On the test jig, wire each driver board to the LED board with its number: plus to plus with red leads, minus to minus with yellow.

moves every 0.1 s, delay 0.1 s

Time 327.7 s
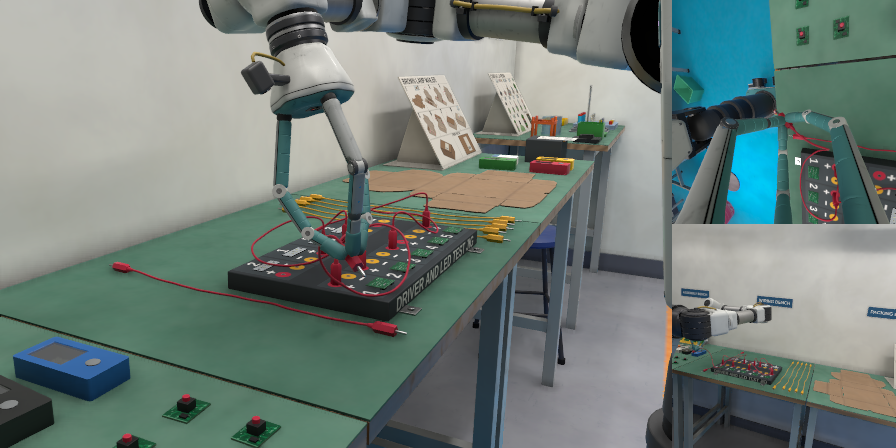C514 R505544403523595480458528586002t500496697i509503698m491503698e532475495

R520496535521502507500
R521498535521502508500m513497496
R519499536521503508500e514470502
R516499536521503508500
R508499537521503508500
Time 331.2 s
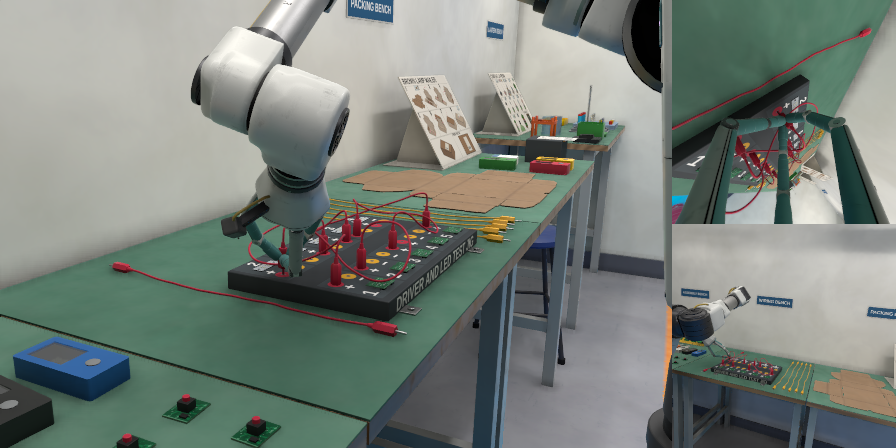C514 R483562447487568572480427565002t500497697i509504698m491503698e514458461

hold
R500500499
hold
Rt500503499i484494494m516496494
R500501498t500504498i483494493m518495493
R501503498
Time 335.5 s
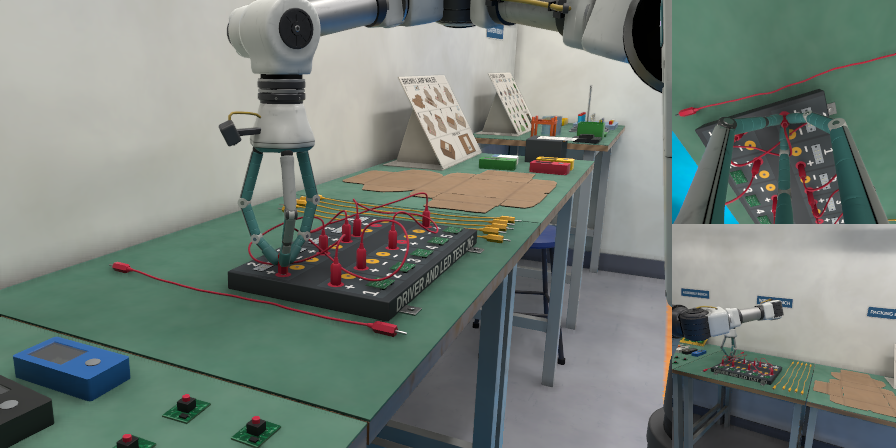C514 R482563449500600500474500597005t500493698i508505699m492506699e548471506

R502511499
R502511499t500534483
hold
hold
R501506499t500529487i460476477m538477478
R501501500t500526488i464479480m534479481
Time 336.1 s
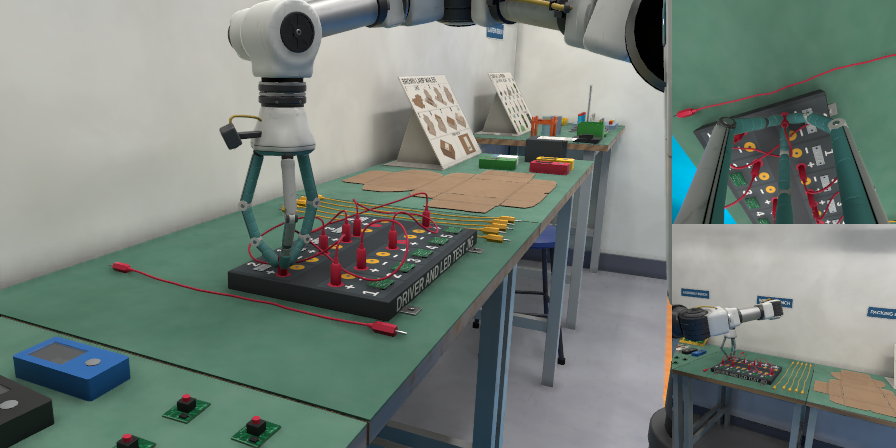C514 R482563449499600500474500597005t500493697i508505699m492506698e548471506

R500498500t500524490i467480482m531481483
R500496500t500522491i470482484m529482485
Rt500521491i471483485m528484486
Rt500518493i476486488m523487489
Rt500514495i481489492m518490492
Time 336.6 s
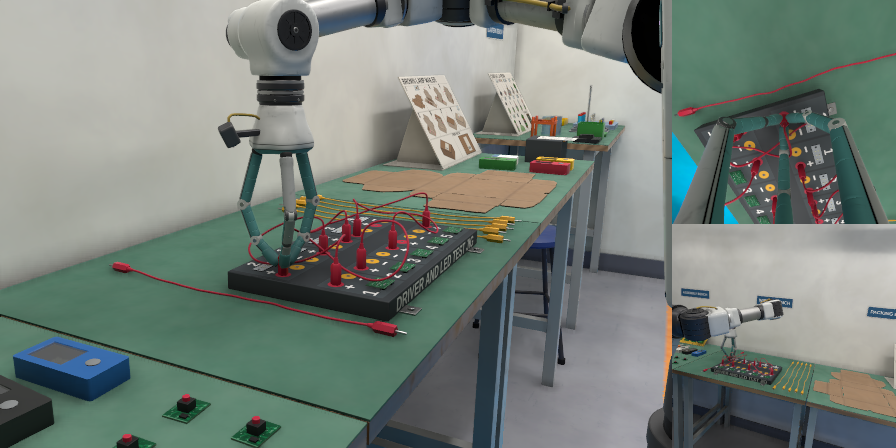C514 R482563449500600500474500597006t500491698i508505699m491505699e548471506

hold
Rt500514495
Ri481490492m517490493
hold
R500497499
R500496499
hold
Rt500513495i482490492
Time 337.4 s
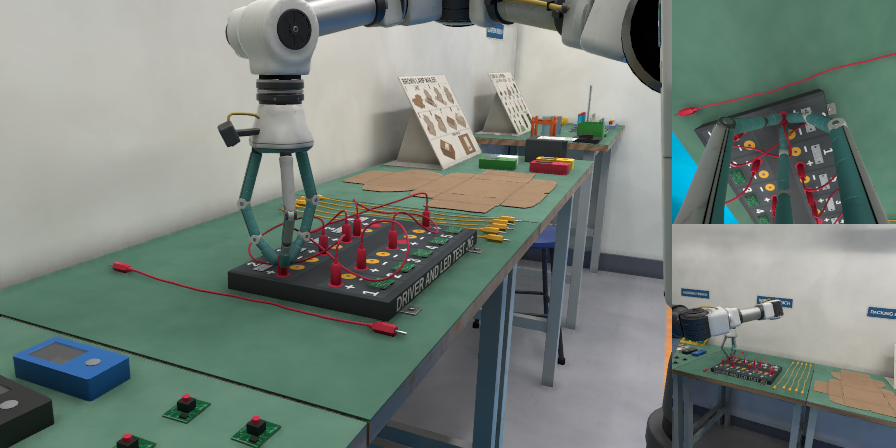C514 R482563449500600500474500597007t500491699i508505699m491505699e548471506

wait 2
R501498498t500511496i484491493m515492493
Rt500503498i493496496m507496496
Rt500495500i503502499m497502499
R501495499t500492501i507504500m494504500
R501486499t500492502i507504501m494504501
R501476499t500495501i505503501
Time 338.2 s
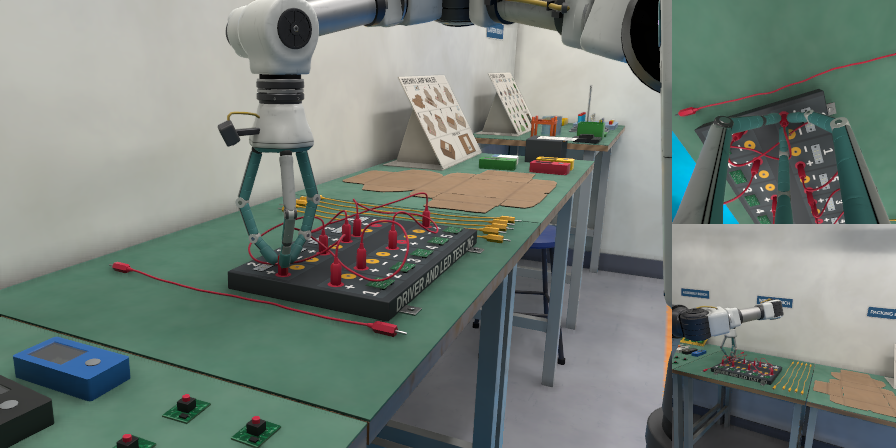C514 R482561449500600500474500597021t500483700i514508699m486508699e548470506

R502469496500496497500t500499500i501501500
R503466493499491494500
R506471488498486491500
R509479484497483489500e487495490
R512489480496482488500e484500489
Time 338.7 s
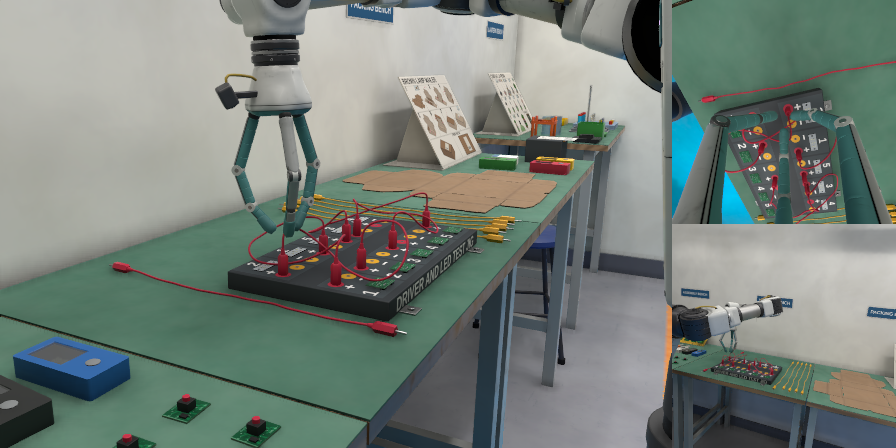C514 R484549447507600498463504593024t500482700i515509699m484509700e546466503

R514495478495482488500e483503489
R515501477494482488500
R515505478494481488500
R514507478493481488500
R514508478493482488500
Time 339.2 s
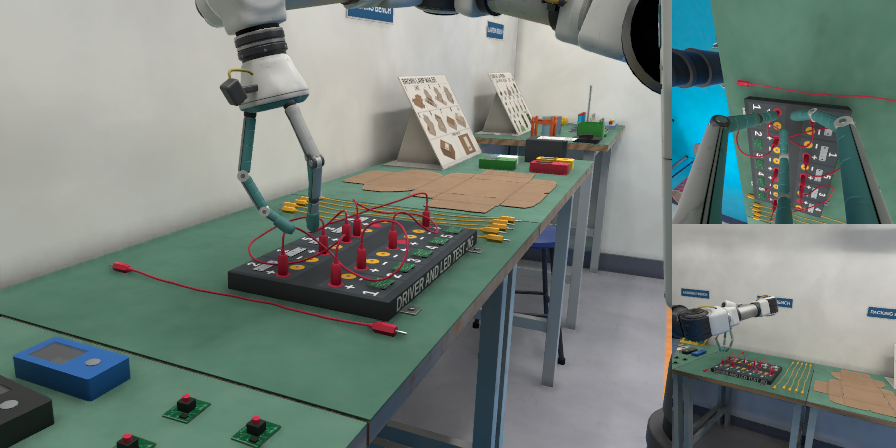C514 R491548437527596495440521578024t500482700i515509699m484509700e538469498

R514509478492483488500
R514510478491483488500
R514510478490483489500
R514510479489483489500
R514511479488484489500
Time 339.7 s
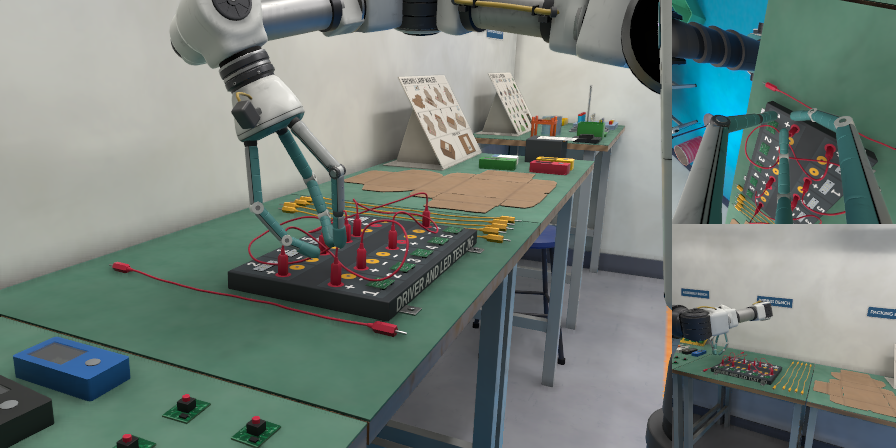C514 R498552427545589492428542555024t500482700i515509699m484509700e529478493

R514512480488484489500
R514514480488484489500e487524488
R514515481487485490500e488525488
R514519483487486490500e490527489
R512521487488488491500
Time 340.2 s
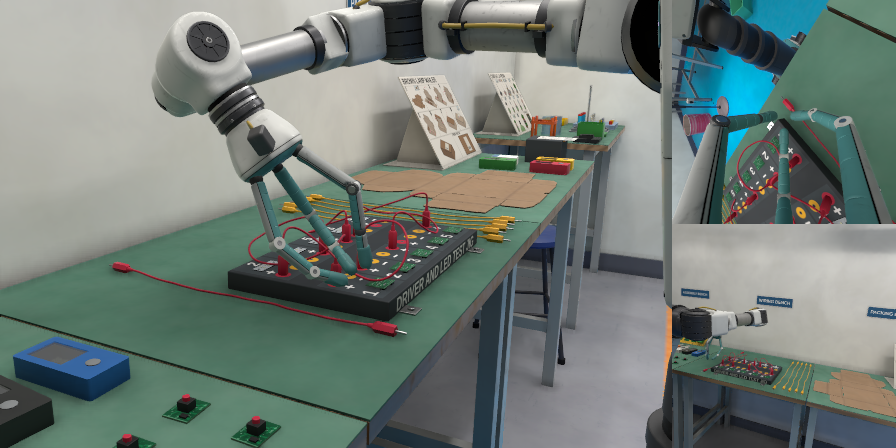C514 R505558419562578489426562526024t500482700i515509699m484509700e524489488

R510521491492492494500
R507517495496496497500
R505511498
hold
R501501499
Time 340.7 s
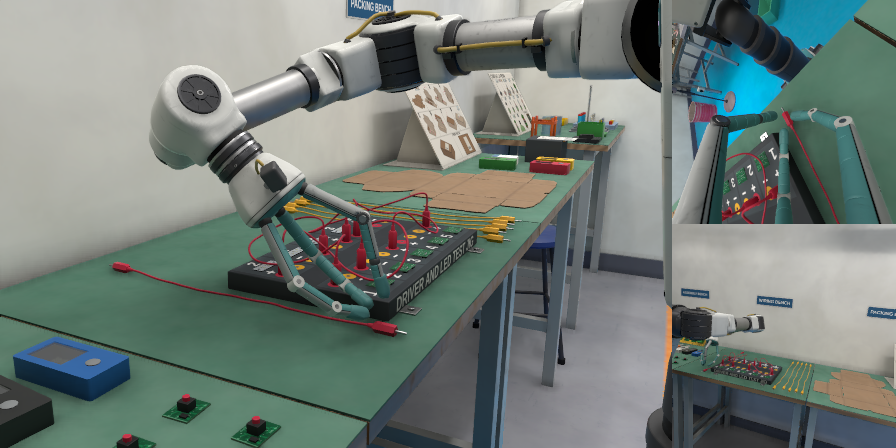C514 R509565416568572488429569512024t500482700i515509699m484509700e522496486

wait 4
R501500499
hold
hold
hold
R501506502t500503500i498499500m503498500
R502512505t500503499i497498499m504498499
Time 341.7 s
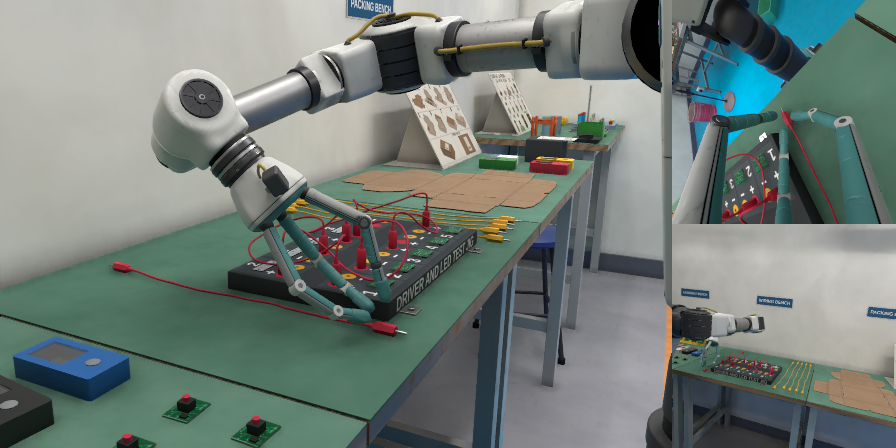C514 R509566416568572488429569513024t500482700i515509699m484509700e523496486

R502516505t500509497i489494496m511493496
R501514503500499500500t500497500i503501500m497502500
R499508498t500494501
R499503495500500500500
R500500491500503500500m496503501
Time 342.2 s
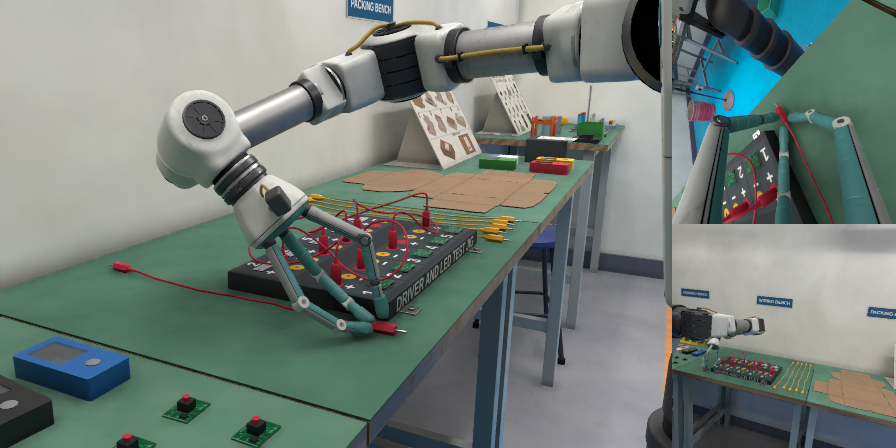C514 R509572418569572488429570512021t500482699i514507698m486507699e523499486

R502499490500506500500i503503501
R505499490500507500500m499504501
R506499491500506500500i503504502
R505499494500504500500m500504501
R503499496i503504502m500504501
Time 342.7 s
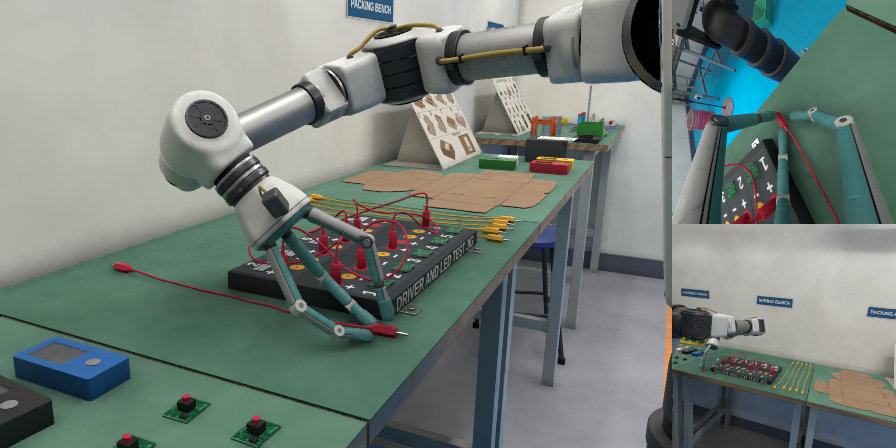C514 R510571414568572483430570517025t500481699i516508699m483508699e524500487

Rm500504501
Ri504503501m500504501
hold
Ri504503501
R502500499t500501501i501501501m502502501
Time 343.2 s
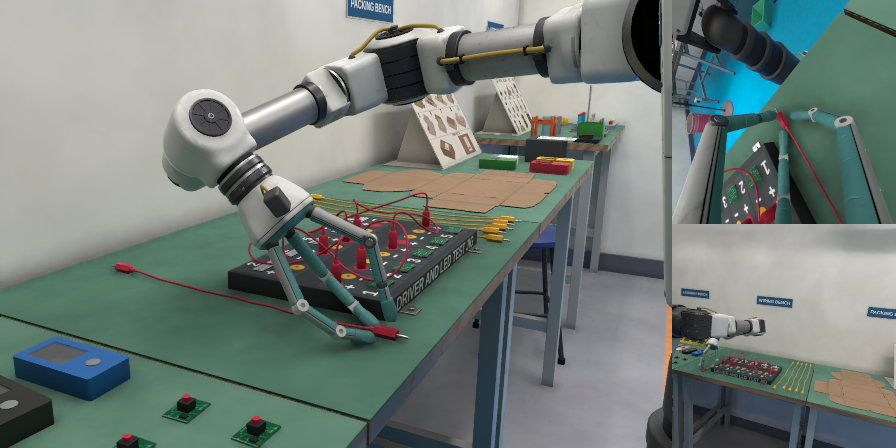C514 R511571414567572482431570518026t500481699i517509699m483509699e524500488

R505500500500502500500t500504499i495498499m506498499
R508501501500503500500t500508497i489494496m511494496
R508503501500503500500t500501500i499500500m500501500e507499508
R505503500t500500501i501500501m499500501
R501503499t500500502i503503502m497502502
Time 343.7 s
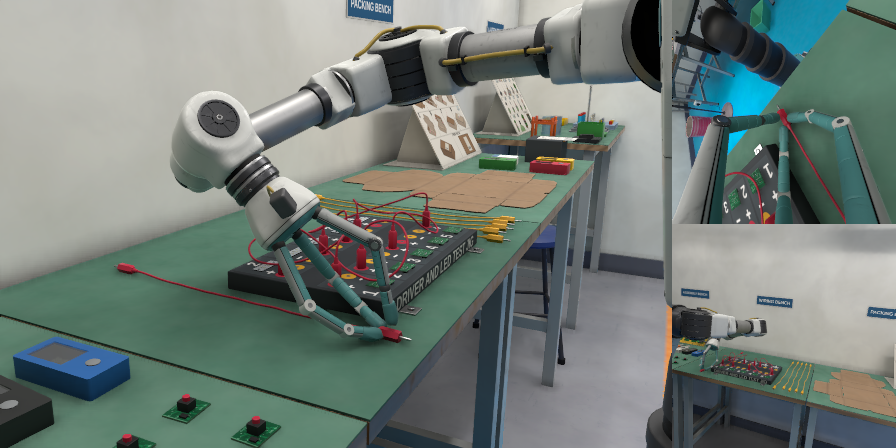C514 R513572414567572480431570520016t500485699i512506698m488506698e526500490

R501504499t500504500i502502501
Rt500504500
Rt500505500
Rt500499500m499503501
Rt500503499i496500500m504500500
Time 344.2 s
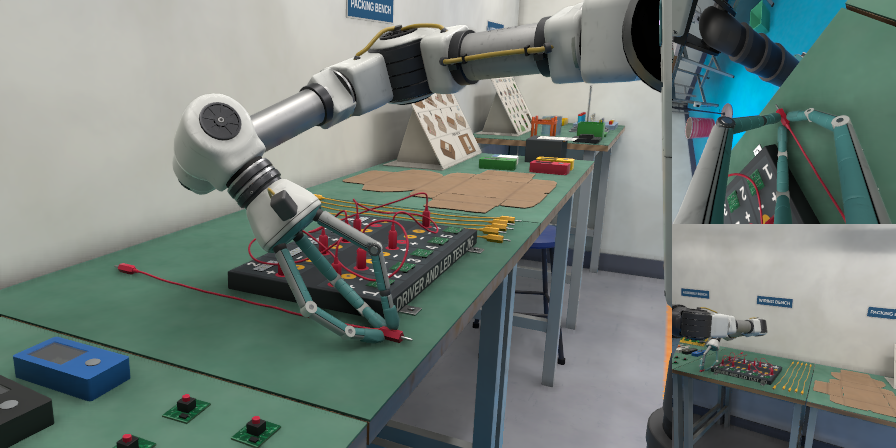C514 R513572414567572480431570520012t500488699i512504698m489503698e526500490

R501496499t500506497i492498498m508499498
R501490499i493499499
R501482498i493499498m507498498
R501479498t500501500i492497498m507497498
R501481499t500502500i494498498
R501485499t500503500i493498498m507498498
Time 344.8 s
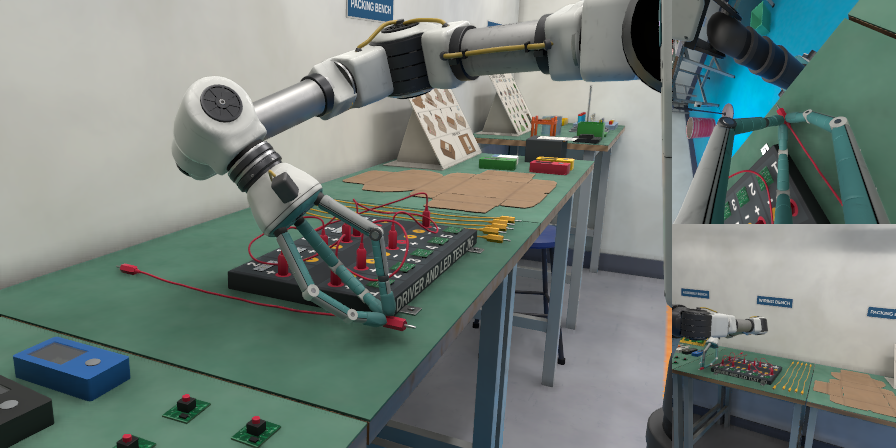C514 R513566414567572480431570520004t500494697i509503698m491503698e526497491

R500490499t500504499i492497497m509497497
Rt500504498i490496496m510496496
Rt500504498
hold
hold
R495504496500501500500
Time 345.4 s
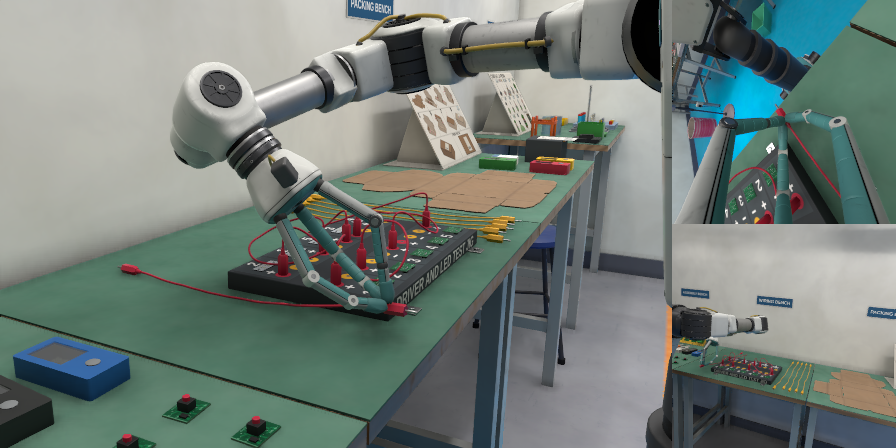C514 R513564414567572480431570520002t500496696i509503698m492503698e527496491

R490509494500502500500
R485514492500504500500
R484515492501505500500
R488514493501504501500
R493511495i490497497
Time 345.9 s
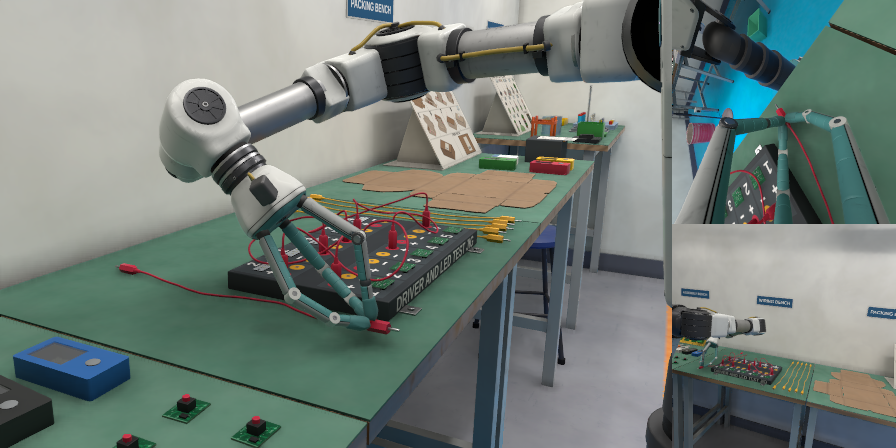C514 R507569411566572477433570524002t500496696i509503698m492503698e524500487

R497506497500501501500t500499500i495499498m506499498
Rt500490502i502504501m497504501
R501500499t500485503i508507502m492507502
Ri509507502m491507502
hold
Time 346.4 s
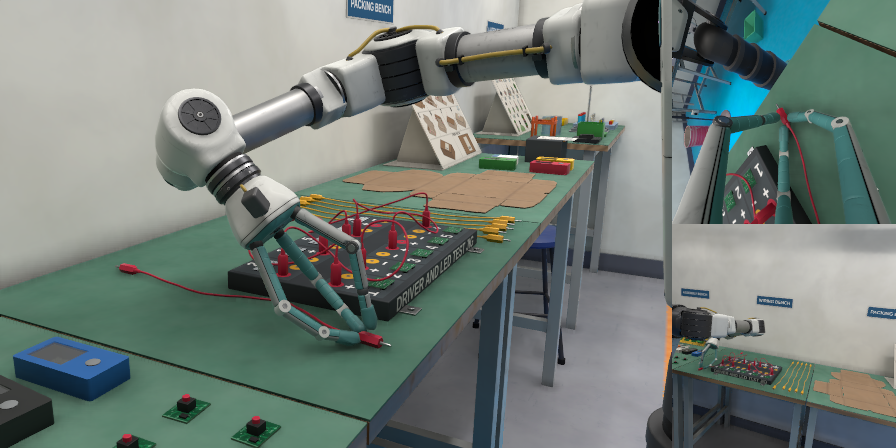C514 R506571411565572476432569525022t500482699i515508699m486508699e524501487

Rt500498500
R500500499i502502501m497502501
hold
Ri502503501m497503501
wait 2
R500499499t500502500i500502500m500502500
R498496500t500504499i495498499m505498499
R495492501t500508498i489495497m510495497e497494498
R493487501t500510497i486492495m514492495e497491498
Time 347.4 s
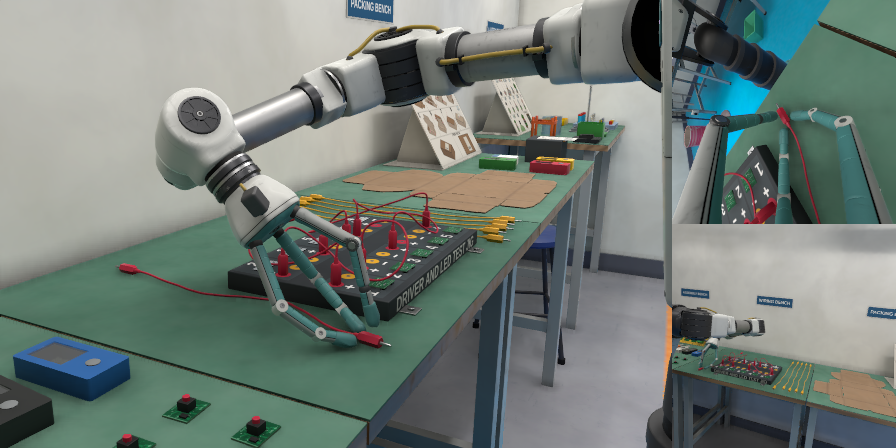C514 R505570411565572476432569525016t500485698i512507698m488507698e523500487

R492485501t500497501i504502501m496502501
R494488501i509505503
hold
Rm497502501
hold
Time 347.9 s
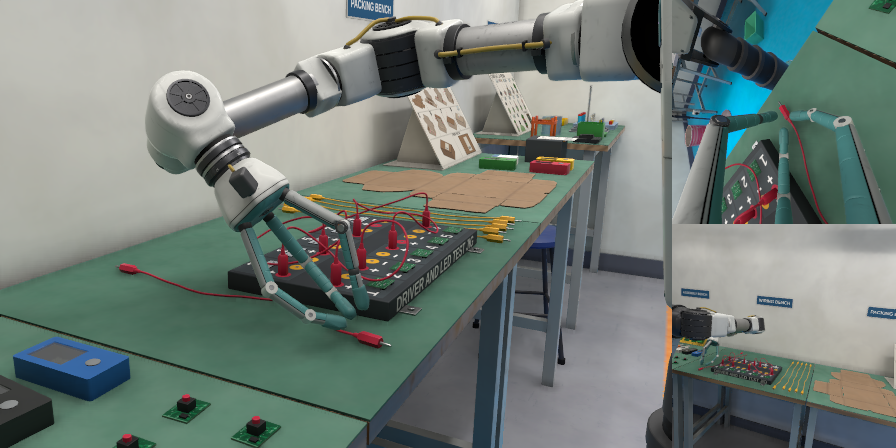C514 R503566412565572476432569525023t500482699i515509699m485509699e523497486

hold
R504500498500505500500
R507502498500510500500
R510503498500514500500
R511504498500516500500
R511505498500517500500
R510506498500516500500
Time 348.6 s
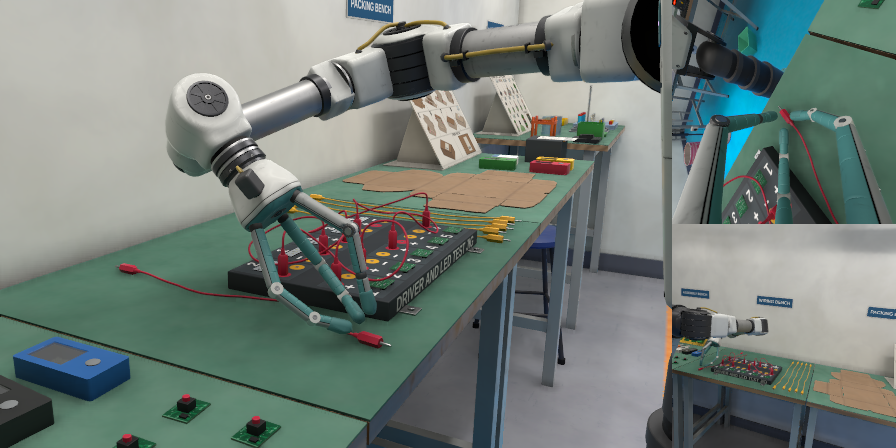C514 R506568411560572465437569536023t500482699i515509699m485509699e530499494

R507507498500512500500
R505509498500507499500
R503509498
R501508499t500502500i498499500m502499500
R500505499t500504500i496498500m504498500
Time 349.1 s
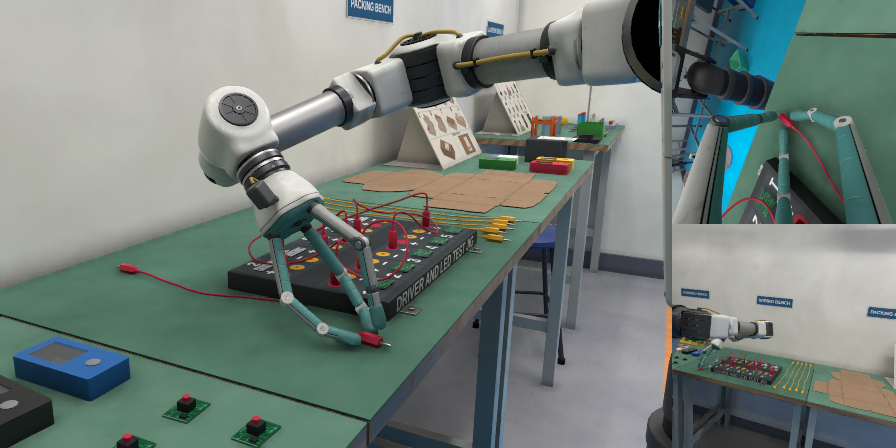C514 R508571410555572457444570544022t500482699i515508699m485508699e535502498

R501504499e500499500
R501503499t500504500i496500501m504501501
R501503499t500504500i500504501m499504501
Rt500504500m499504501
R501501498t500501500i498503500m501503500
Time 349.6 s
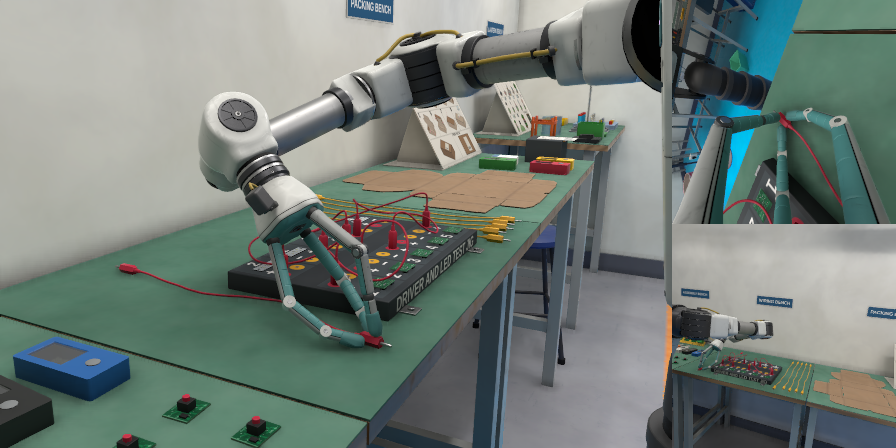C514 R508572410555571457444570544012t500488700i512503698m487503698e534502498

R501496499t500504499i493500499m507500499
R501489499t500506498i490498498m510498498
R501482499i490497497m510497497
R501478499t500505497i489496496m511496496
R501481499t500506498i488495496m512496496
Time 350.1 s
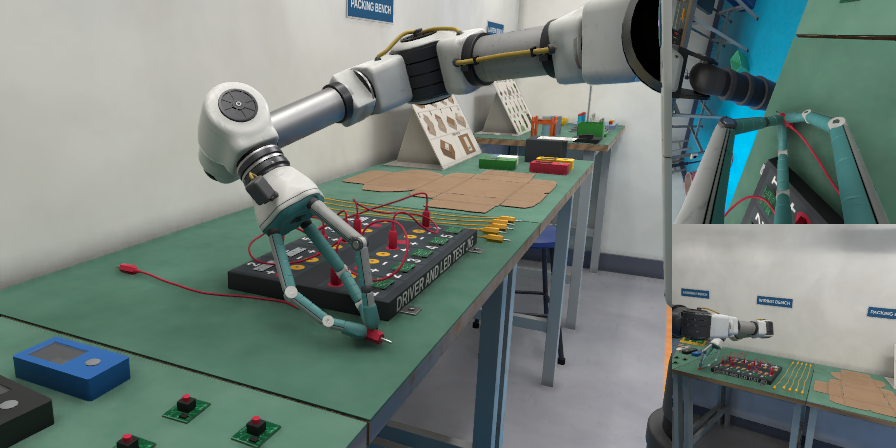C514 R508568410555572457443570544004t500494697i509502698m491503698e535499498

R501485499i487495496m513496496
R500491498t500505499m513495496
R500495498i487495495
hold
hold
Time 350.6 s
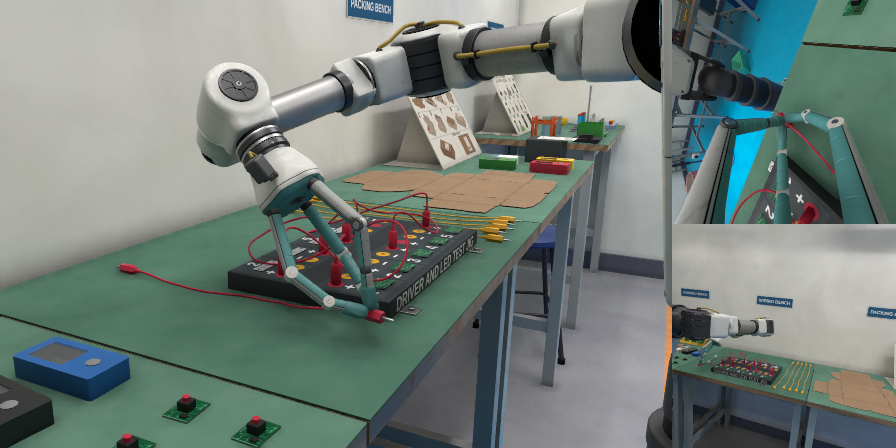C514 R508564410555572457444570544002t500496697i509502699m491502699e535498498

Rm513496495
R500497499
R498487501503501501500
R495474504506501503500
R490460510511502505500e499461500
R484452516516503507500
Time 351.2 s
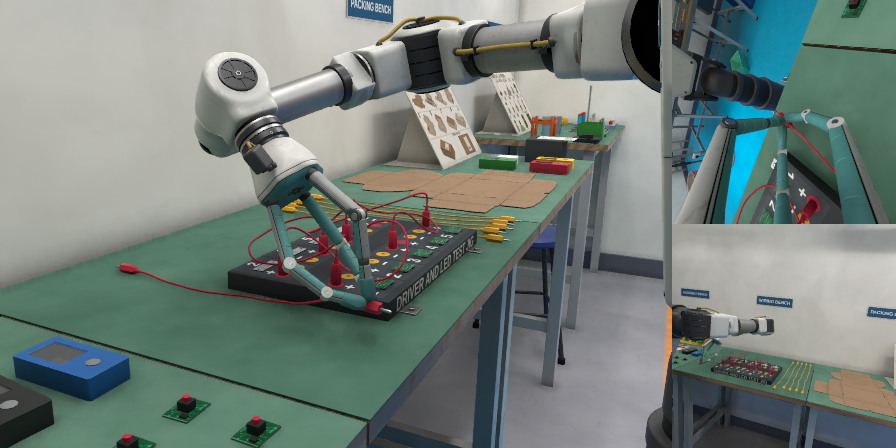C514 R507558411553575460443567548002t500496697i509502699m491502699e535491499

R475455524519504508500
R468464530520505508500
R462478536520505508500
R460488539520505509500e495469488
R459494540520505510500
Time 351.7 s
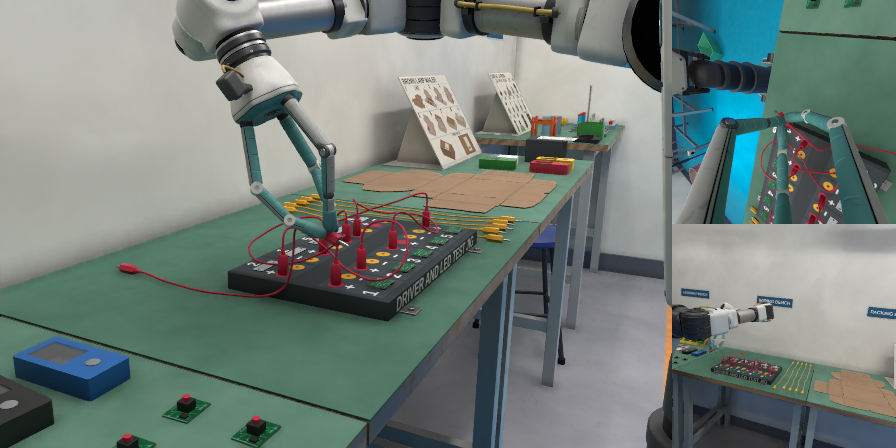C514 R493544426542589480440543568002t500496697i509502699m491502699e532473494

R460496541520505511500
R464498543520505511500
R470499547520506511500
R485498551519506511500
R501498553519506512500e524480515
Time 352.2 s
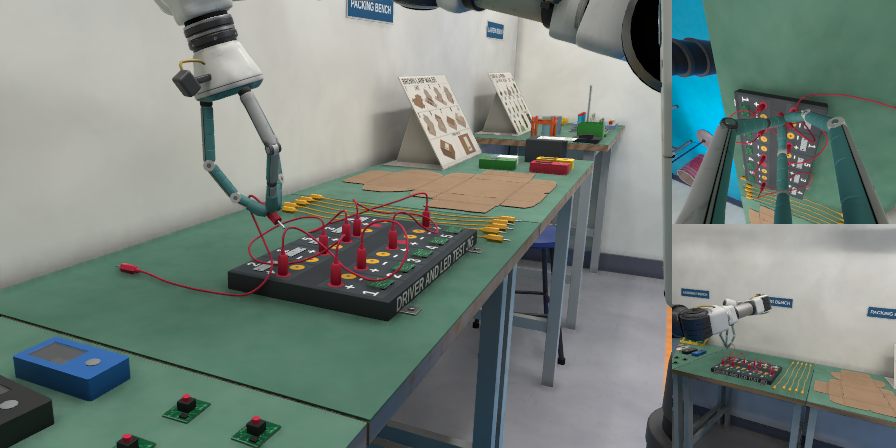C514 R476544448527596506443511581002t500496697i509502699m491502699e533464492

R520499552518505513500e536480523
R532499548518505513500e541481525
R540499545518505513500
R542499543518506513500
R544500543517506513500
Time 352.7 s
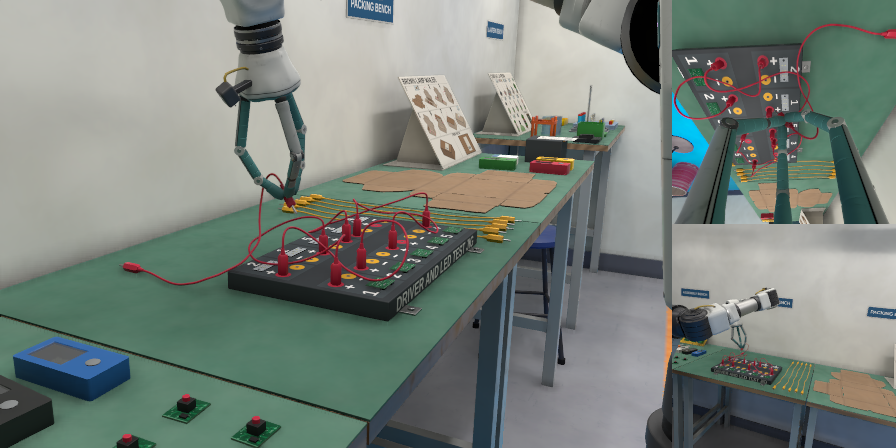C514 R485543473509594532451476584002t500496697i509502699m491502699e551455502

R543500543516506513500
R543500543516505514500e551497521
R544500542517505514500
R544502542517505514500
R542506542516505514500
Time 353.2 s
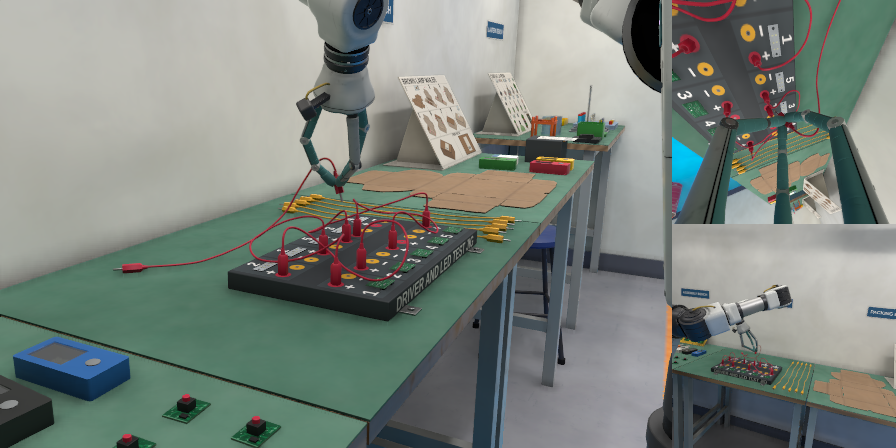C514 R504543494493583555467446577002t500496697i509502699m491502699e574454511

R538514538514504514500
R533522532513503513500i486496495
R522529520509503509500e517520510
R512531510506502505500e499516505
R504525503503501502500
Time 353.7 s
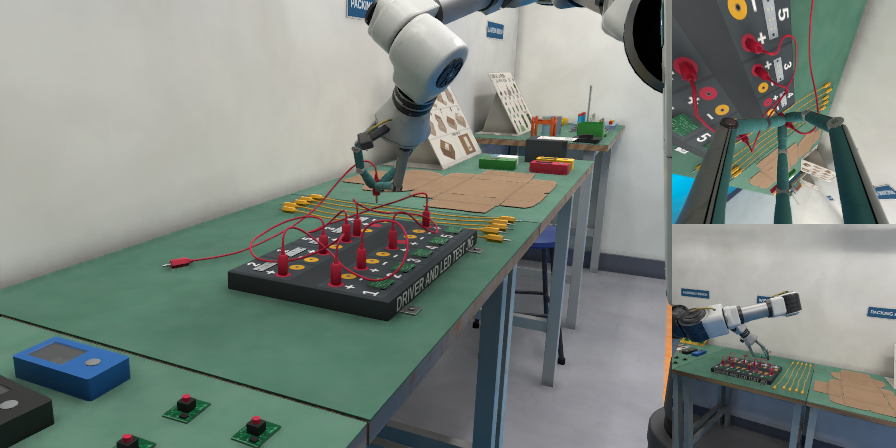C514 R518551510482569570483428567002t500496697i509502699m491502699e586463517

R501519499
hold
hold
hold
R501499499
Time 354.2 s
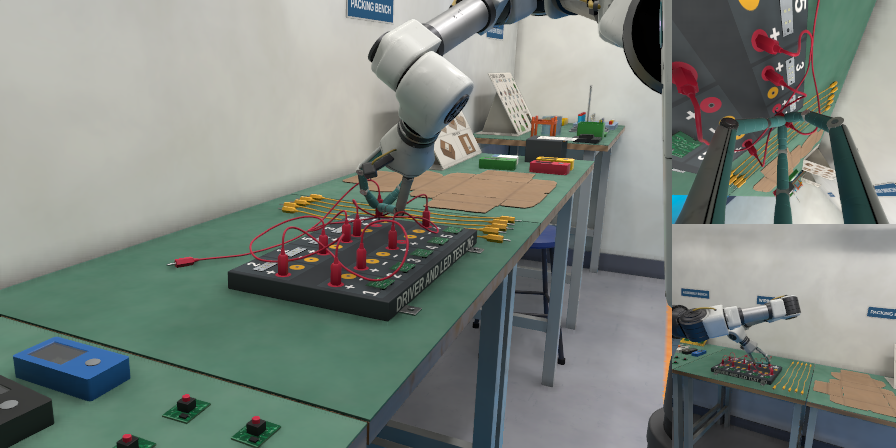C514 R519558511482568571484426566002t500496697i509502699m491502699e583465517

hold
R500498499
R500491498
R500485499
R500482504
R499485510500500501500e524505504
R498492515e526514506
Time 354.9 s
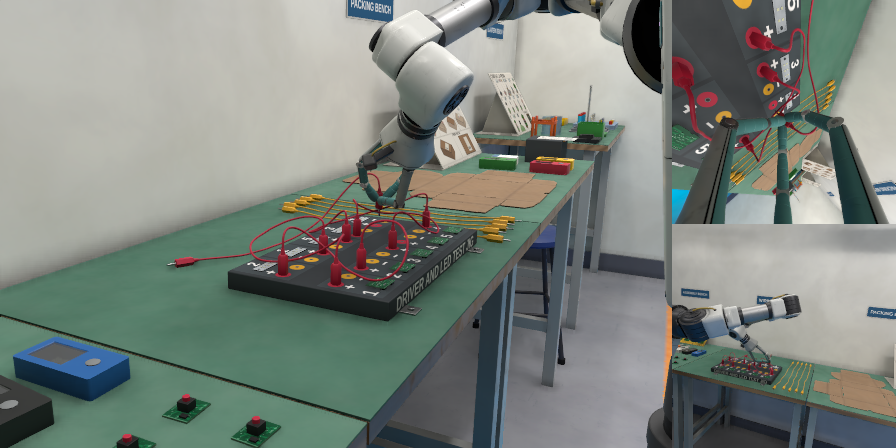C514 R519554512482568571484426566002t500496697i509502699m491502699e588464517

R497499517e522518506
R498508513
R498514507
R500517502e503516504
R500515500e502518504
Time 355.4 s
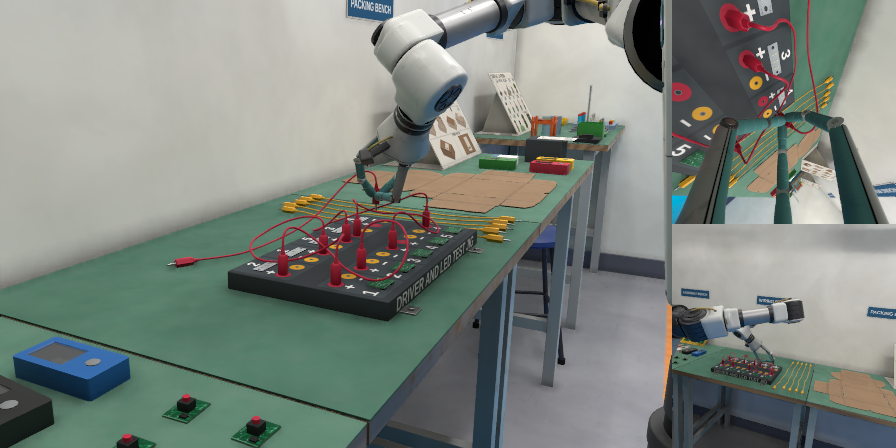C514 R518556518481568571484426566002t500496697i509502699m491502699e592470519

R501509499
hold
hold
hold
hold
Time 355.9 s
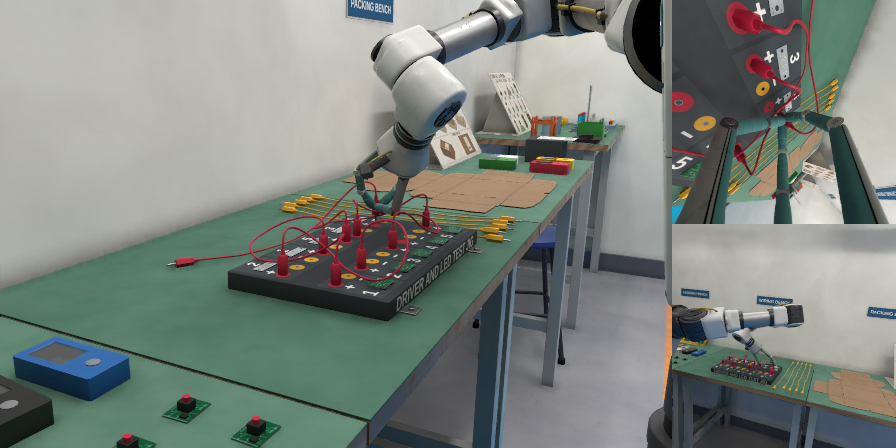C514 R518560518481568571484426566002t500496697i509502699m491502699e592473520

R500492499m514496495
R500484499
R499477499
R499476499
R499478499
R500483499
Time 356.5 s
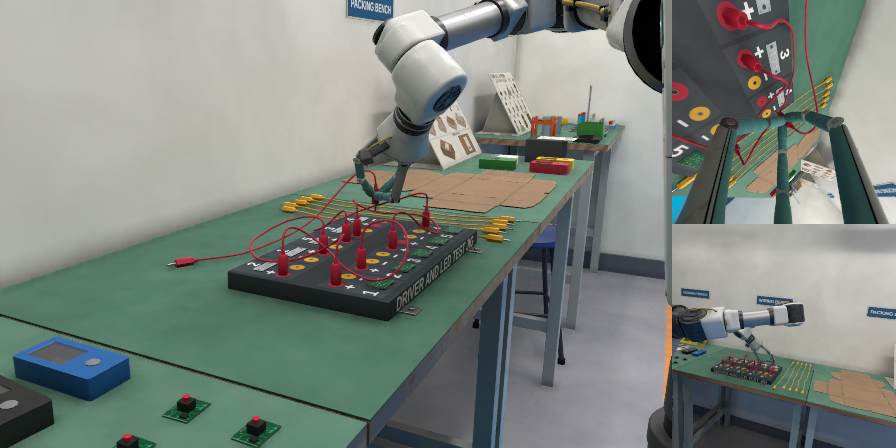C514 R517552518481568571484426566002t500496697i509502699m491502699e595471519

R500489499
hold
hold
hold
R502505498
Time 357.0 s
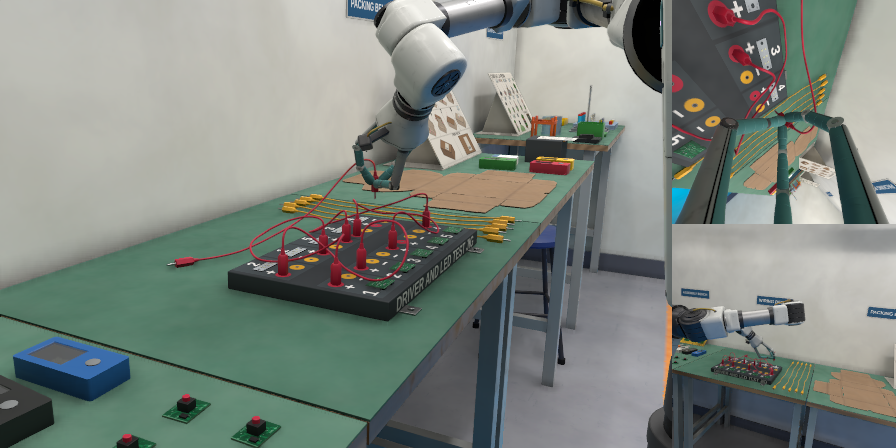C514 R517549518481568571484426566002t500496697i509502699m491502699e596470519

R503511497
R504516497500500501500i486497495
R503516497
R503516497
R501515496i486496495e495505501
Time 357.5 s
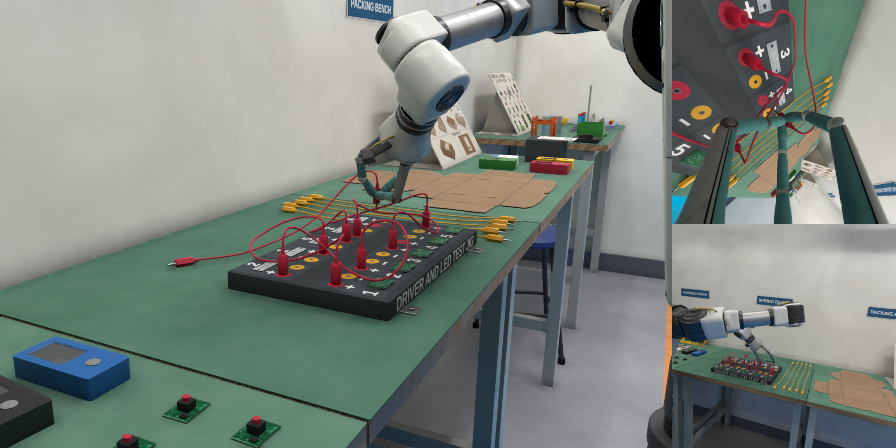C514 R518556518481567571485426566002t500496697i509502699m491502699e595473520

R500511493e492502500
R499506490e491499499
R499502489499500501500t500505499i486495495m514495495
R499500491
hold
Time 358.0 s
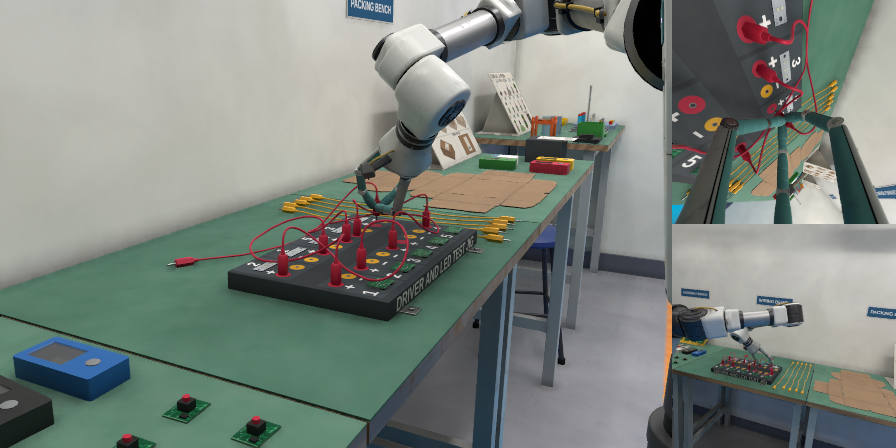C514 R518559514480568571486427566002t500497697i509502699m491502699e590473519

R500500497t500505498i485494495m515494495
R500501498
R500502498t500506498i485494494
R500503499i484494494
R500504499
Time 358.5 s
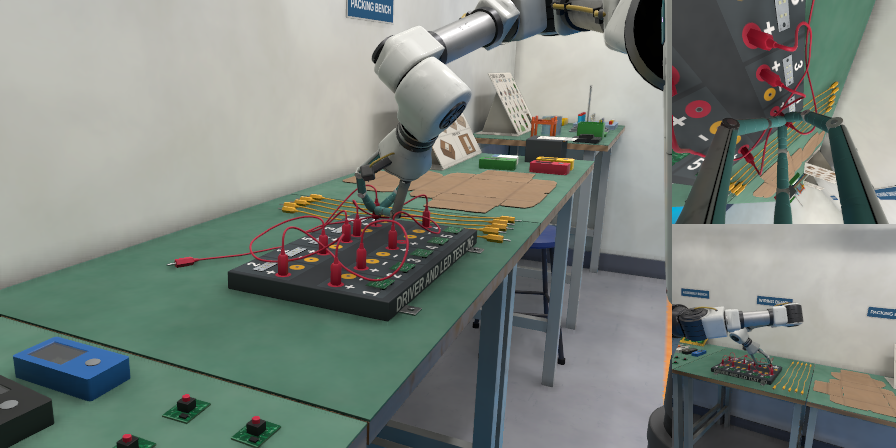C514 R518561514480568571486427566001t500497697i509502699m491502699e589473519

hold
hold
hold
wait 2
R501501498t500507497i482493493m517493493
R501503498t500508497i481492492m519492492
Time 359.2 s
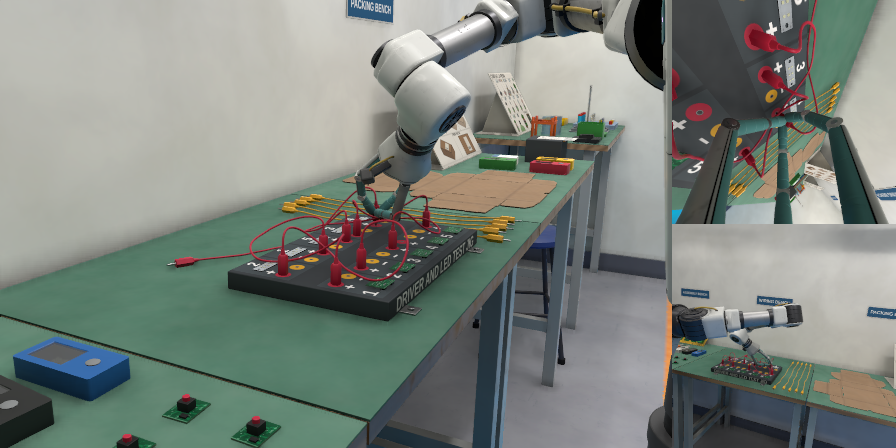C514 R518561514480568571486427566001t500497697i509502699m491503699e589474520

R501504498
R500504498t500508497
hold
Rm519491492
hold
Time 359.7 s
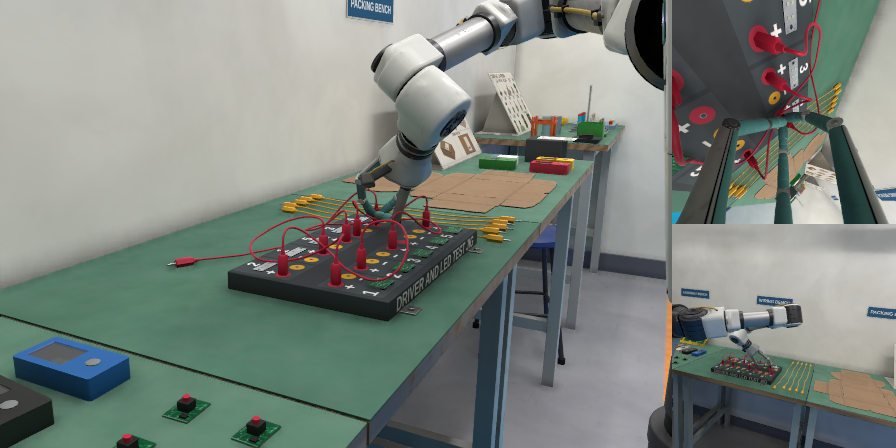C514 R518563514480568571486427566000t500499697i509503700m491504699e588474520

hold
R500499500t500505498i483492493m517492493
R500498500t500497500i492497496m508497496
R500497501t500488502i502503499m498503499
R500497501499500499500t500486502i505506500m494505500
R500496502494500498500t500489502i506507501m494506501
R499495503488500496500i505506501
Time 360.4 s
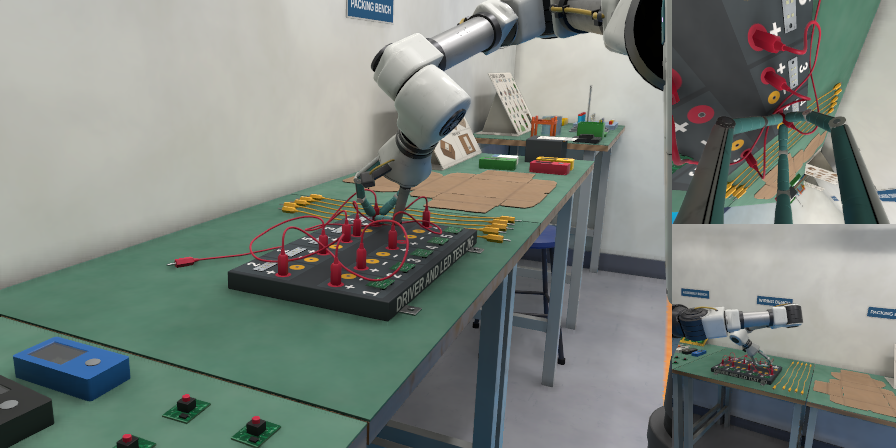C514 R518562514481570569485428568018t500485699i513507699m487507699e590474520

R499494505482500495500i502502501m499501501
R498495506479500494500i500499500
R498495506478500494500
R498495506478500494500
R498495506478500494500
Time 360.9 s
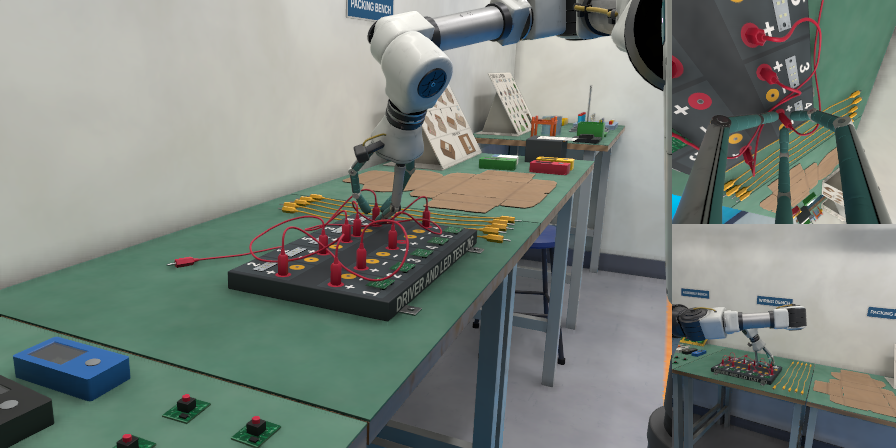C514 R517562515487587547480451585021t500484699i515508700m486509700e604476520

R498495506477500494500
R497496506477500494500
R498497506478500494500t500502501i497499500m503498500
R498497506479500494500t500504501i495498500m505497500
R499497505482500495500t500505500i495498500m505497500
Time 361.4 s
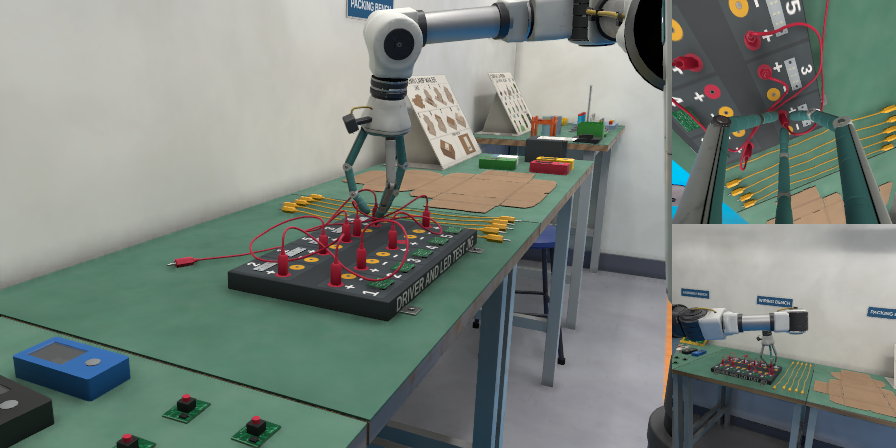C514 R517562516496599514477486596018t500485700i513508700m487508700e607478520

R499497503488500497500t500506500i495497500m505497500
Rt500506500i496497500m506497500
Rt500507497i492495497m509495496
R500499499t500522490i473484487m528484486
R500499499t500535482i457475474m543475473
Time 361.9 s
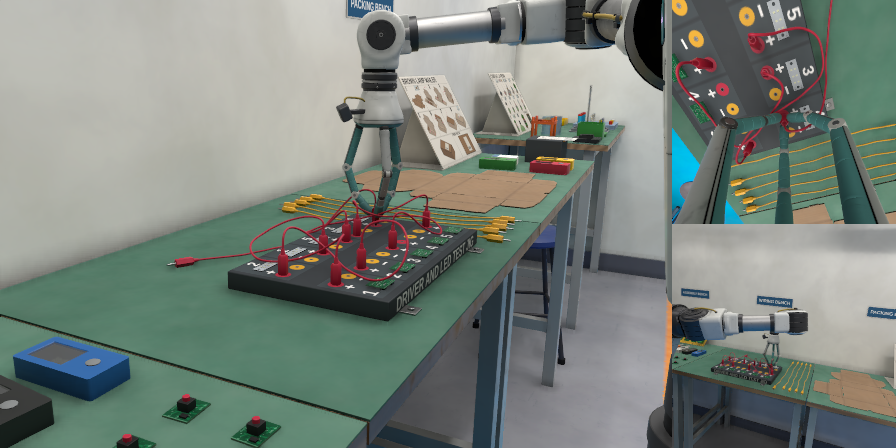C514 R517561517500600500477500597008t500490700i509506700m492505700e606479520

R500499498t500539480i453473469m548472468
R501500497t500538481
R501502497
R502505498m547471469
R502507498
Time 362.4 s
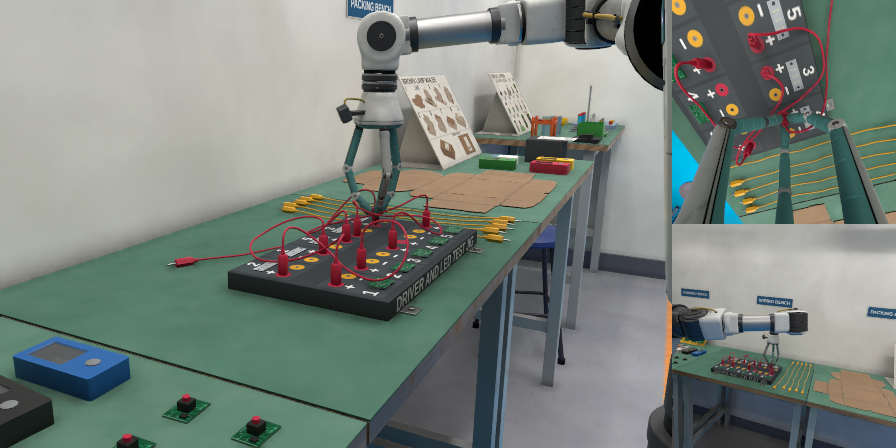C514 R517562517499600500477500597005t500493698i508506700m493506700e606479520

R502510498
R502512498
R502511498
R503512498
hold
